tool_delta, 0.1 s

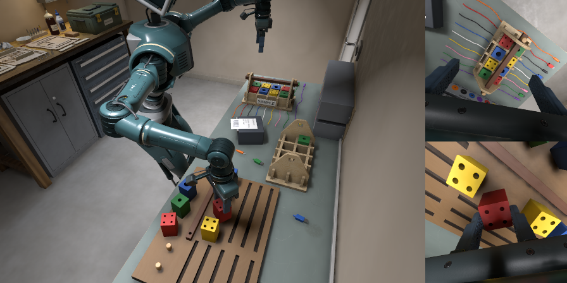R 7 649 475, 0 100 0, -47 0 88, 43. L 205 436 1201, 0 100 0, 5 0 100, 110. Base. Camera 1599, -2 65 76, 100 3 0

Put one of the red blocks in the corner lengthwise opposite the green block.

R475503457500500494490 L500500500 B500500500
